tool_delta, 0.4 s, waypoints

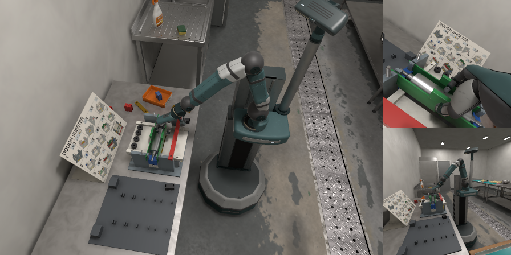R -134 1118 788, -10 97 -21, -99 -7 14, 17, tips 15 24 125, 15 69 126, 7 43 71. Base. Camera 1305, 2 80 59, 100 -2 0

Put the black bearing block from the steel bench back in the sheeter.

R540489474498487472507t500495500i500506500m500500502 B500500500
